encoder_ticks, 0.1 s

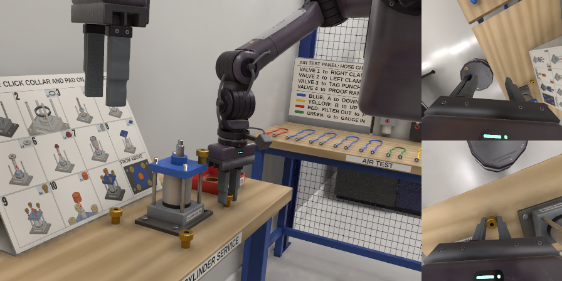R joints 93 40 -125 103 -57 -5 -16, 432 -198 23, 0 0 -100, 24 97 0, 23. L joints 147 61 -132 127 -84 26 29, 378 276 292, 0 0 -100, 88 -48 0, 62. Torso joints 783. Base. Camera 27 678 358, 45 -87 -21, -88 -48 8
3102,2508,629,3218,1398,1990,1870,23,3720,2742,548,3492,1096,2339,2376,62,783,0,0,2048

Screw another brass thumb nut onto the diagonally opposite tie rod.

3109,2512,632,3225,1390,1993,1872,0,3720,2743,548,3493,1096,2339,2376,62,783,0,0,2048
